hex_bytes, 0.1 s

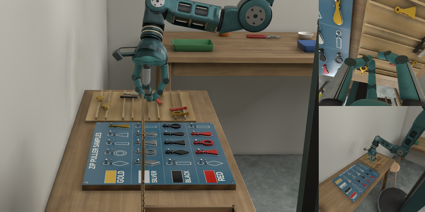R -18 438 1353, 1 100 -1, 22 1 98, 11, tips 0 -7 152, 22 13 152, -8 5 153. Base. Camera 1302, 1 33 95, 100 -2 0

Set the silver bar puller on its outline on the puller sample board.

89F92F7F78057F07B3F16800800800800800800800800800800800800
